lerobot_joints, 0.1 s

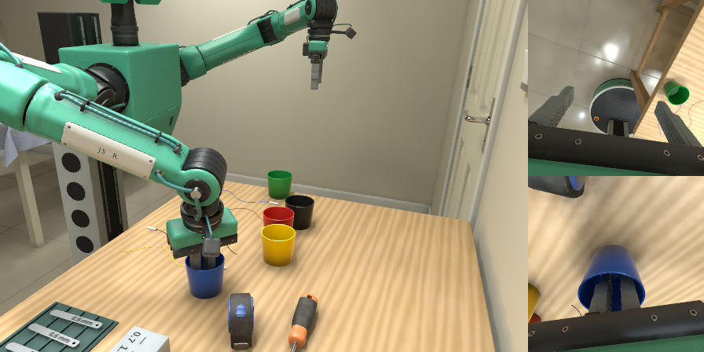R joints -29 109 7 101 115 -69 61, 465 -527 35, -10 18 -98, -78 -62 -3, 12. L joints 114 32 -93 90 111 -100 60, 593 140 288, 0 0 -100, 0 -100 0, 110. Torso joints 526. Camera 698 -1109 467, -19 91 -36, 98 21 2
{"right_j1.pos": -28.8, "right_j2.pos": 108.8, "right_j3.pos": 7.4, "right_j4.pos": 101.3, "right_j5.pos": 115.0, "right_j6.pos": -68.6, "right_j7.pos": 60.9, "right_grip.pos": 11, "left_j1.pos": 114.2, "left_j2.pos": 32.1, "left_j3.pos": -93.0, "left_j4.pos": 90.5, "left_j5.pos": 110.7, "left_j6.pos": -99.6, "left_j7.pos": 59.6, "left_grip.pos": 100, "t1.pos": 526.4}

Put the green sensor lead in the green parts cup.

{"right_j1.pos": -31.0, "right_j2.pos": 108.7, "right_j3.pos": 7.8, "right_j4.pos": 101.6, "right_j5.pos": 114.4, "right_j6.pos": -66.5, "right_j7.pos": 61.1, "right_grip.pos": 11, "left_j1.pos": 114.2, "left_j2.pos": 32.1, "left_j3.pos": -93.0, "left_j4.pos": 90.5, "left_j5.pos": 110.7, "left_j6.pos": -99.6, "left_j7.pos": 59.6, "left_grip.pos": 100, "t1.pos": 526.4}
